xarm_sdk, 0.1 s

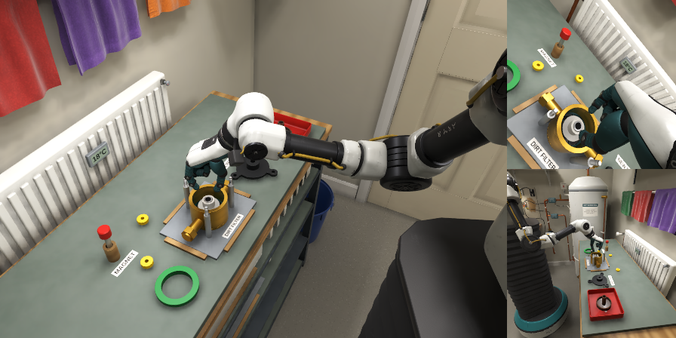R 472 -381 133, 0 0 -100, 100 -7 0, 19, tips 15 23 124, 15 71 125, 7 44 68, -10 42 59, -21 39 53. Base. Camera 336 234 756, 3 -74 -67, -100 -6 2
arm.set_servo_cartesian([471.7, -381.4, 132.6, 179.9, -0.1, 85.9])
arm.set_gripper_position(169)
arm.move_thumb(14.9, 23.1, 124.0)
arm.move_index(15.4, 70.6, 125.4)
arm.move_middle(6.7, 43.9, 67.8)
arm.move_ring(-9.9, 41.6, 59.0)
arm.move_little(-21.3, 39.3, 53.4)
base.move(0.0, 0.0, 0.0)

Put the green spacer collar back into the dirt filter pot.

arm.set_servo_cartesian([479.2, -348.5, 153.8, 179.8, -0.2, 95.1])
arm.set_gripper_position(174)
arm.move_thumb(15.0, 22.9, 124.0)
arm.move_index(15.4, 70.8, 125.4)
arm.move_middle(5.7, 43.9, 73.2)
arm.move_ring(-9.9, 41.0, 63.2)
arm.move_little(-21.5, 39.5, 55.7)
base.move(0.0, -0.2, 0.0)
